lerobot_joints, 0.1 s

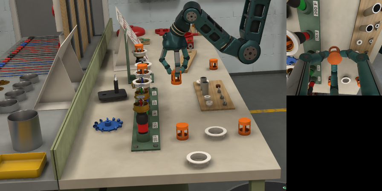R joints -13 4 132 -21 -100 -157, 409 36 146, 1 0 -100, -94 34 -1, 34, tips 0 -24 151, 23 13 152, -22 13 151. Torso joints 696. Base. Camera 346 1665 668, 11 -93 -35, -99 -9 -7
{"j1.pos": -13.0, "j2.pos": 4.3, "j3.pos": 131.5, "j4.pos": -21.0, "j5.pos": -99.8, "j6.pos": -157.2, "grip.pos": 23, "thumb_x.pos": 0.0, "thumb_y.pos": -24.0, "thumb_z.pos": 151.3, "index_x.pos": 22.6, "index_y.pos": 13.1, "index_z.pos": 151.7, "middle_x.pos": -21.8, "middle_y.pos": 12.6, "middle_z.pos": 151.3, "t1.pos": 696.5, "forward.pos": 0.0, "left.pos": 0.0, "turn_left.pos": 0.0}

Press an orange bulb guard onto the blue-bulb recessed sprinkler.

{"j1.pos": -15.4, "j2.pos": 14.0, "j3.pos": 129.3, "j4.pos": -22.7, "j5.pos": -107.4, "j6.pos": -159.1, "grip.pos": 13, "thumb_x.pos": 0.0, "thumb_y.pos": 1.9, "thumb_z.pos": 137.3, "index_x.pos": -10.2, "index_y.pos": -6.3, "index_z.pos": 130.2, "middle_x.pos": 10.0, "middle_y.pos": -5.3, "middle_z.pos": 130.4, "t1.pos": 696.5, "forward.pos": -0.1, "left.pos": 0.0, "turn_left.pos": 0.0}
